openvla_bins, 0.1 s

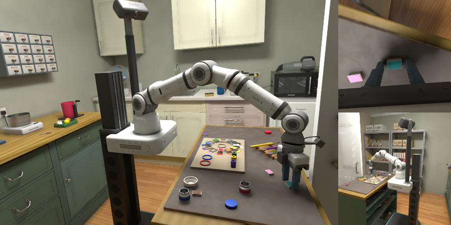R 431 246 772, 6 97 24, 6 24 -97, 46. Base. Camera 486, -7 -97 -24

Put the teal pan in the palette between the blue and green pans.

128 128 128 128 128 128 107 128 128 128
